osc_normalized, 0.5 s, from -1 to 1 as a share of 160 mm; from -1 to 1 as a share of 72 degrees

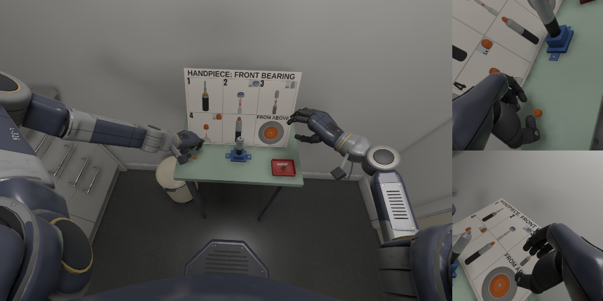R 497 -203 199, 49 47 -74, 54 50 68, 40, tips 15 19 124, 21 74 126, 4 74 125, -13 75 122, -28 77 110. L 486 152 33, 0 0 -100, -76 65 0, 15, tips 18 -26 107, 17 -68 108, 6 -44 74, -10 -40 66, -21 -39 60. Base. Head 3 58. Camera 102 3 693, 52 3 -85, 5 -100 0

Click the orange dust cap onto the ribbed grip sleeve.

[0.000, -0.047, 0.015, 0.017, -0.025, 0.019, 0.17, 0.000, 0.000, 0.000, 0.000, 0.000, 0.000, 0.000, 0.000, 0.000, 0.000, 0.000, 0.000, 0.000, 0.000, 0.000, 0.000, 0.000, 0.000, 0.000, 0.000, 0.000, 0.69, 0.000, 0.000, 0.000, 0.000, 0.000, 0.000, 0.000, 0.000, 0.000, 0.000, 0.000, 0.000, 0.000, 0.000, 0.000, 0.000, 0.000, 0.000, 0.000, 0.000]
